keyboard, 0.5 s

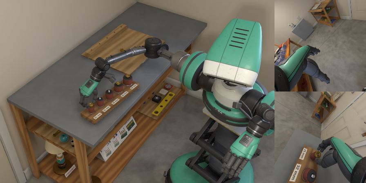R -234 1241 1284, -1 100 1, -73 0 -68, 28, tips 15 25 124, 24 68 125, 6 69 125, -10 40 66, -21 39 59. L 359 1029 764, 0 100 0, 72 0 69, 96, tips 15 12 123, 21 -106 124, 4 -106 125, -13 -107 122, -28 -104 102. Base. Camera 1337, 0 67 74, 100 -1 0

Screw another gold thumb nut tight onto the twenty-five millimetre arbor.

R> d2 f3 e3 l1 x11 thumb 0 3 0 index 0 -5 0 middle 0 -8 0
